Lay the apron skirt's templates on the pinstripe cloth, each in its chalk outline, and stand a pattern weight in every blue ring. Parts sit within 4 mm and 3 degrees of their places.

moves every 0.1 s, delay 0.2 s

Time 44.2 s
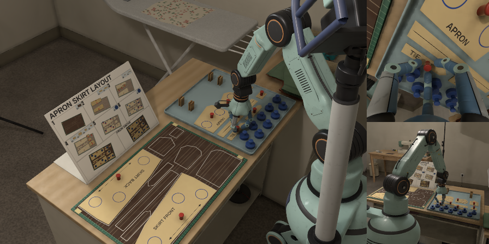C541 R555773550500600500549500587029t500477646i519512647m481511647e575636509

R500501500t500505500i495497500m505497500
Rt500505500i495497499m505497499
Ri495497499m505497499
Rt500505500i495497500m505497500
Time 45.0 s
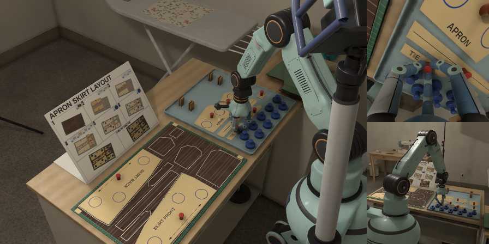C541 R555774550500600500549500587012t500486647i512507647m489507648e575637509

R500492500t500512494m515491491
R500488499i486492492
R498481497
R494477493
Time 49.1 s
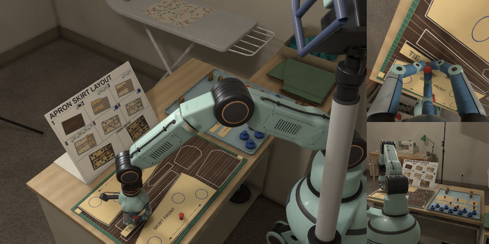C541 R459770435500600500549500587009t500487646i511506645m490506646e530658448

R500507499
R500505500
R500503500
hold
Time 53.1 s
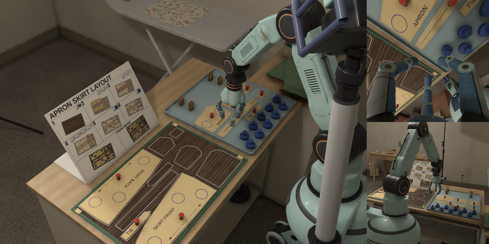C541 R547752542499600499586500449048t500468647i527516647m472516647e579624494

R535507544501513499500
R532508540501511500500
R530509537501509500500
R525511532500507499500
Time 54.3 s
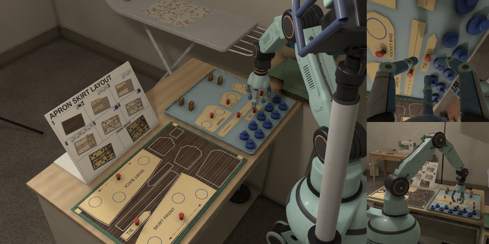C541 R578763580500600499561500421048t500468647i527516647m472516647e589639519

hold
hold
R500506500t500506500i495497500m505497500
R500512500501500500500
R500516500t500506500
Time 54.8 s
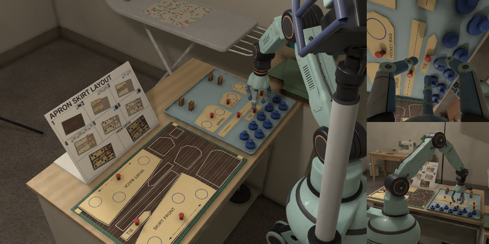C541 R578763580500600500561500421048t500468647i527516647m472516647e589639519

R500517500t500506500i495497500m505497500
R500516500t500506500i495497500m505497500
R500513500t500506500i495497500m505497500
R500509500t500506500i495497500m505497500
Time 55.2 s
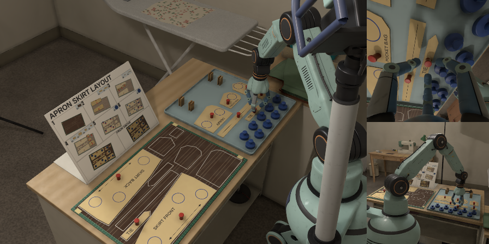C541 R578770580500600500561500421036t500475647i522513647m477513647e588643522

R500506500t500506500i495497500m505497500
Rt500506500i495497500m505497500
Rt500506500i495497500m505497500
R500500500t500506500i495497500m505497500
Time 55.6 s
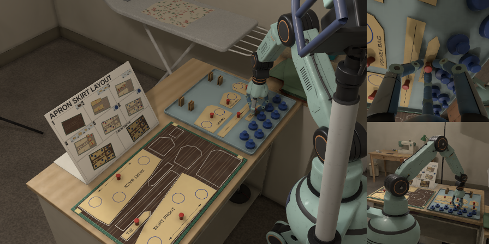C541 R578774580500600501561500421022t500482647i517510647m483510647e588645524

Rt500506500i495497500m505497500
Rt500502499i498499499m502499499
Rt500506496i492495495m508495495
Rt500511493i486492490m514492490
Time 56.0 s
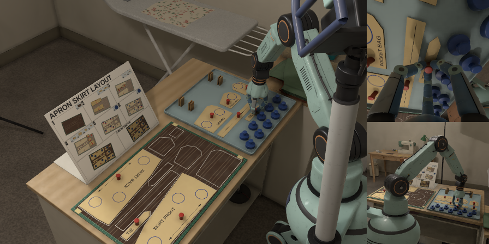C541 R578774580500600501561501421011t500488648i512507648m488507648e588645524

R500499500t500513492i483490489m517490489
R500496500m516491490
R500492500
R500488499t500512494
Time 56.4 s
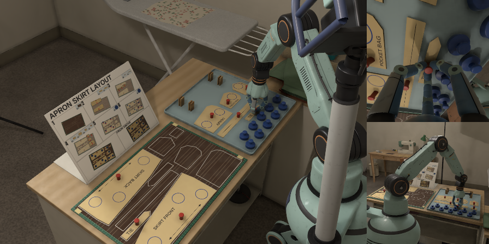C541 R578774580500600501561501421009t500489646i511507646m489506646e588645524

R498482497500499501500
R494477494500496500500
R484477486500490500500
R473481476500484500500
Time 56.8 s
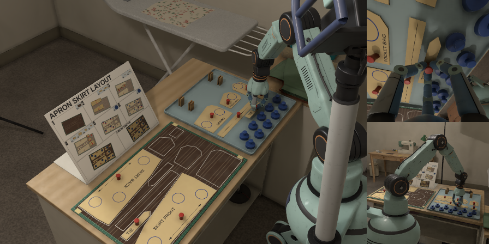C541 R578769580499600501562501421009t500489646i511506646m489506646e588642521

R464486469500477500500
R460489465500471500500
R461492465499469500500
R463494466499467500500
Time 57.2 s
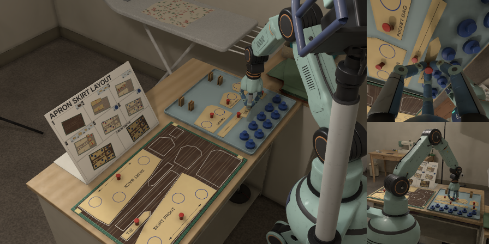C541 R567760570499600501579501438009t500489646i511506646m489506646e584634512

R466496469499467500500
R467497472499467500500
R469498473499467500500
R470498473500467500500
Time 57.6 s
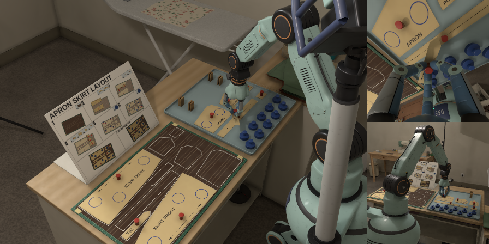C541 R550757555500600501599501483008t500489646i511506646m489506646e578630503

R471499474500468500500
R472499475499468500500
R471499474499467500500
R472500475499467501500
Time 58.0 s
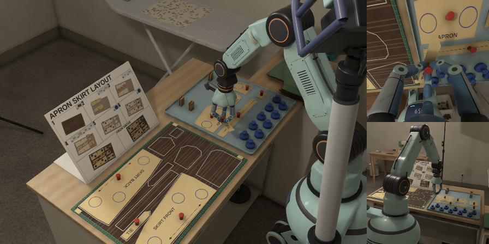C541 R538757545500600501596499527008t500489646i511506646m489506646e572629497

R472500475499467501500
R471500475499467500500
R470501474499467500500
R470501473499467500500
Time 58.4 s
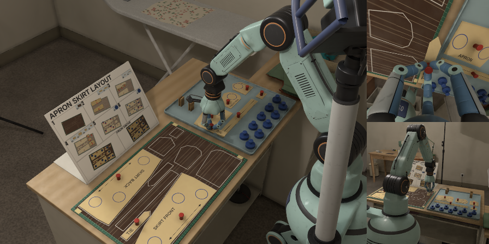C541 R524757532500600501567500575008t500489646i511506646m489506646e567629492

R470501473500467500500
R469501473500467501500
R467503471499467501500
R466503470499468500500
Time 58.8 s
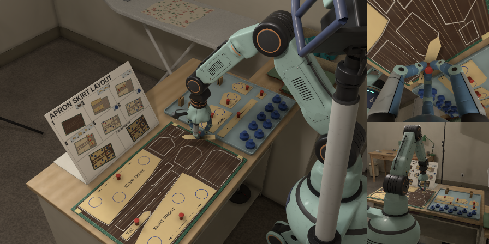C541 R511757520500600501522499598008t500489646i511506646m489506646e561631487

R462504467499468500500
R461506465499469500500
R462508466500473500500
R466510470500479501500
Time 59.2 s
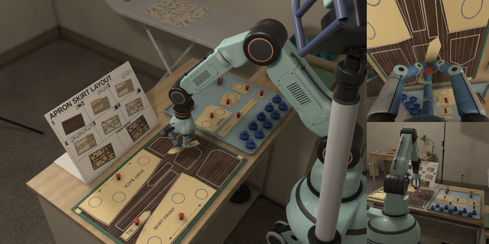C541 R496758507500600500472500596008t500489646i511506646m489506646e553635482

R470512475499485501500
R476514480499491501500
R485517487500496501500
R493517494500499500500
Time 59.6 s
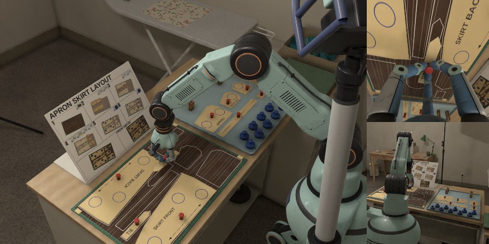C541 R480763493500600500442500581008t500489646i511506646m489506646e544642476

R498513497
R500508499
R501504500500500501500m516492490
R500501501
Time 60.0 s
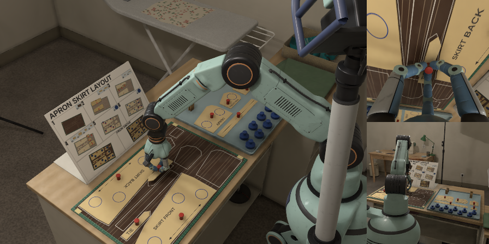C541 R476769489501600500438500579008t500489646i511506646m489506646e539648475

hold
hold
hold
R500504500500499500500
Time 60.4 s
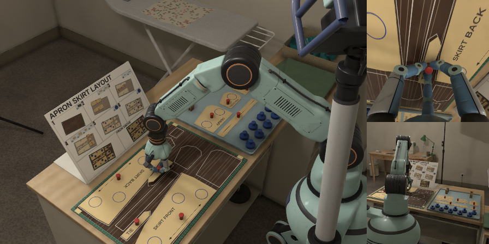C541 R476770489500600500439500579008t500489646i511506646m489506646e539648475

R500508500
R500509500500499500500
R500507500
R500505500
R500503500
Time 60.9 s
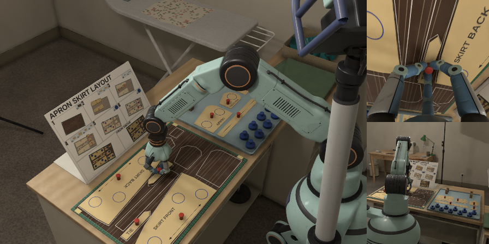C541 R476773489500600500438500578008t500489646i511506646m489506646e538650476

hold
hold
R500501500t500506497i491495496m508496496
R500502500t500499500i499500500m501500500
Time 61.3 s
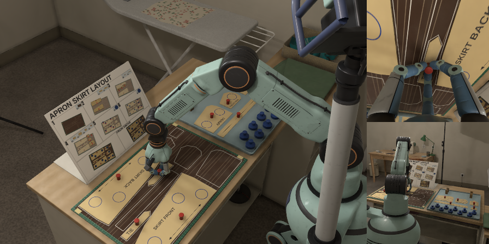C541 R476774489500600500437500578008t500489646i511506646m489506646e537651476

R500501500t500498500i502501500m498501500
Rt500496500i504502500m497502500
R500499500t500489500i509505500m491505500
R500496500t500479500i518511500m482510500
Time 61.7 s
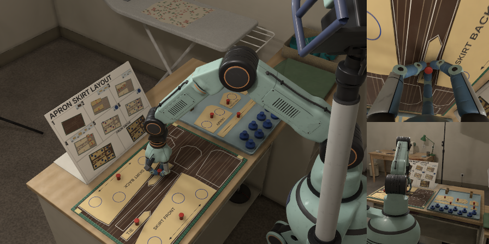C541 R476774489500600500437500578011t500488646i512507647m488507646e537650476

R500492500t500484500i513508500m486508500
R501487501i508505500m492505500
R502480503
R506474506500501500500
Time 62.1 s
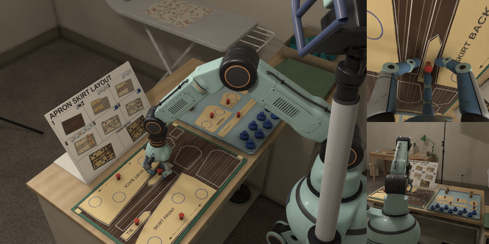C541 R476773489500600500437500578037t500473647i523513647m477513646e538649476

R518476516500505500500
R529480528500508500500
R537485537500511499500
R541489541500513499500
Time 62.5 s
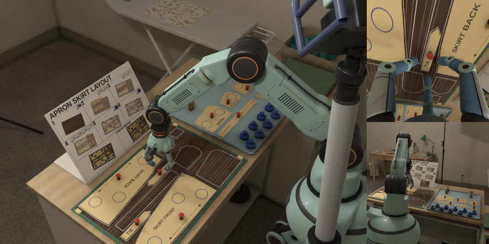C541 R480763493499600500440499580048t500468646i528516647m473516646e544642476

R544492543500516499500
R544494542500518499500
R544495544500520500500
R544496544500520500500
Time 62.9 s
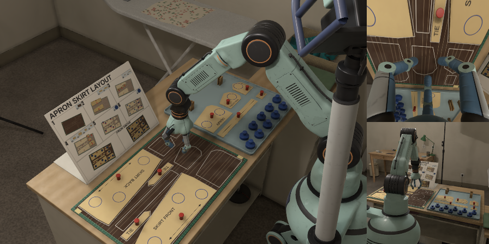C541 R495758508500600500454500589048t500468646i528516647m473516646e555634483

R544497544500521499500
R543498543500521499500
R544499544501520499500
R544500544501520499500
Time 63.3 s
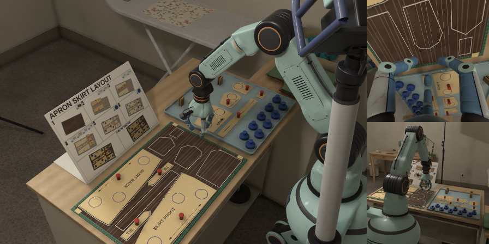C541 R517756530499600499486501599048t500468646i528516647m473516646e564630491

R543501544501519499500
R542503543500517499500
R540504540500514500500
R536505536501511500500
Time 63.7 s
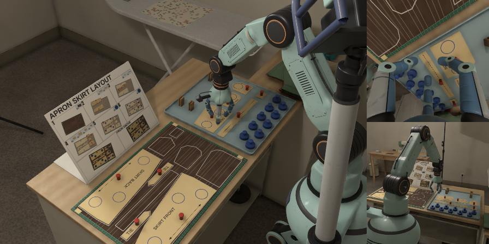C541 R536755549500600500517500599048t500468646i528516647m473516646e572630500

R531507531501509499500
R526509526501506499500
R520511520501503499500
R513511514501502500500
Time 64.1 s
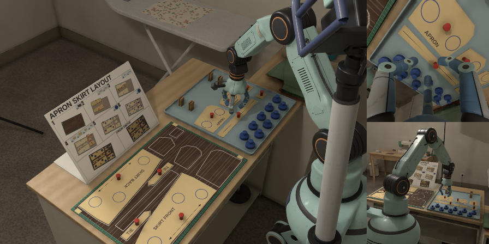C541 R552758565499600499534501594048t500468646i528516647m473516646e579634509

R508511508
R504507503
R501504500
hold
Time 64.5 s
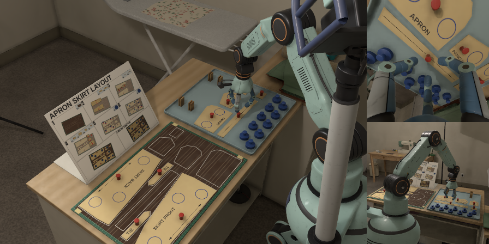C541 R559763572500600500538500593048t500468646i528516647m473516646e581638514

R499500500
hold
hold
hold
R500505500t500504500i496497500m504498500
